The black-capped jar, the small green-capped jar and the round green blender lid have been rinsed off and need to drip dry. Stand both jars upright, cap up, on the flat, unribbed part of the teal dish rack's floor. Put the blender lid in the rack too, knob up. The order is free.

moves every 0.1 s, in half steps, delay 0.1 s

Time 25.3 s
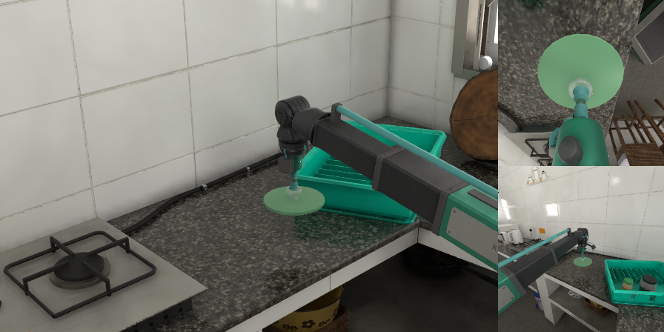C524 R525688649500600500578500438000e541643630

R549482590502512499500
R550482592502514499500
R548484593500514500500
R548490593500512500500
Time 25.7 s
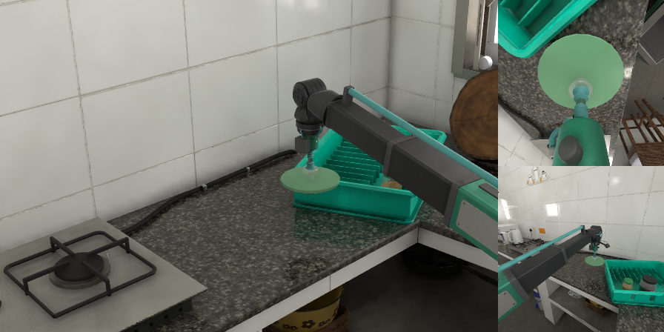C524 R536683669500600500572500431000e550640648

R548492593500512500500
R550494592500512500500
R549498590502512499500
R547504591502512499500
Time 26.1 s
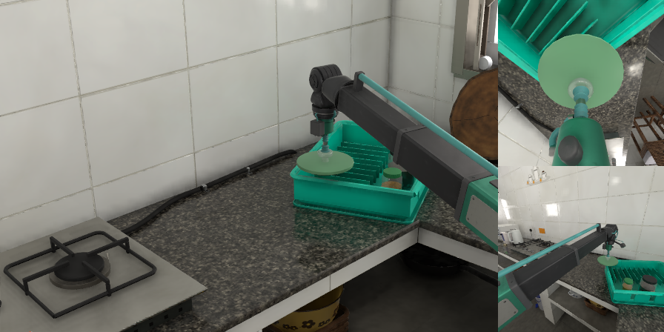C524 R547681690500600499565500424000e559638668

R546512589500512500500
R546526589500514500500
R543540582500514500500
R533556562500512500500
